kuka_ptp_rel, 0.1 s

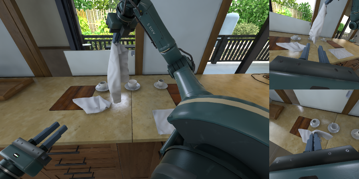R joints 89 58 -38 98 -119 107 34, 519 -399 456, 70 -15 -70, -21 -98 0, 4. L joints 49 41 -70 118 -137 6 16, 435 -51 220, 37 -93 0, -93 -37 1, 29. Torso joints 483. Head -47 34. Camera 90 -65 530, 56 -61 -55, -73 -68 0

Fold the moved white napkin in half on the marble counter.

R: PTP_REL {A1 4.91, A2 -1.28, A3 -4.63, A4 0.28, A5 1.11, A6 -0.56, A7 2.58}
R: GRIP(5.3)
L: PTP_REL {A1 0.11, A2 0.05, A3 -0.03, A4 0.01, A5 0.07, A6 -0.02, A7 0.05}
